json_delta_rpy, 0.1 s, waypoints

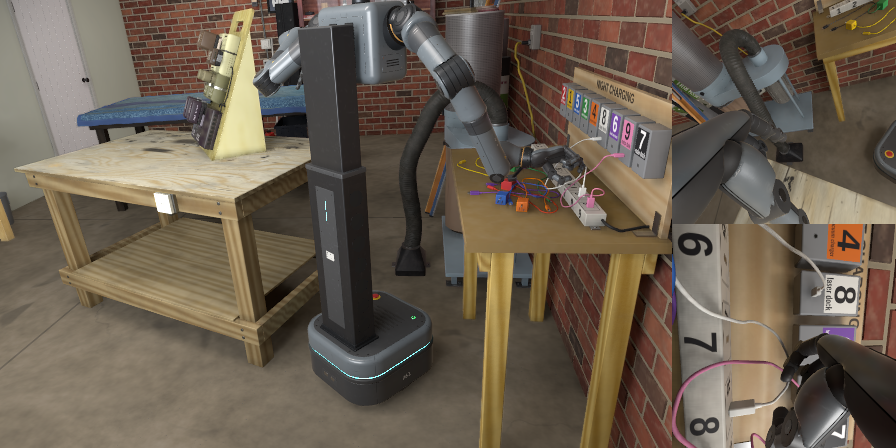R 264 -674 960, -7 -90 -42, 85 -28 45, 17, tips 18 23 108, 26 69 109, 6 44 75, -13 40 67. L 181 521 1162, -21 -4 -98, -92 34 18, 71, tips 17 13 122, 29 -104 124, 6 -44 75, -13 -40 67. Base. Camera -1113 -1315 1438, 55 74 -39, 78 -62 -8

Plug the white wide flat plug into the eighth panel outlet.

{"right": {"position": {"x": 0.0, "y": 3.8, "z": 3.6}, "rotation": {"roll": 0.4, "pitch": 0.4, "yaw": 0.1}, "grip": 0.19, "thumb": {"thumb_x": 0.1, "thumb_y": 0.1, "thumb_z": 0.0}, "index": {"index_x": 0.4, "index_y": 1.2, "index_z": -0.6}, "middle": {"middle_x": 0.0, "middle_y": 0.0, "middle_z": 0.1}, "ring": {"ring_x": -0.2, "ring_y": 0.5, "ring_z": 0.3}}, "left": {"position": {"x": 0.2, "y": -0.1, "z": 0.1}, "thumb": {"thumb_x": 0.4, "thumb_y": -1.2, "thumb_z": 0.7}, "index": {"index_x": 0.0, "index_y": -1.9, "index_z": 0.0}, "middle": {"middle_x": 0.0, "middle_y": 0.5, "middle_z": 0.1}, "ring": {"ring_x": 0.0, "ring_y": 0.0, "ring_z": 0.1}}}
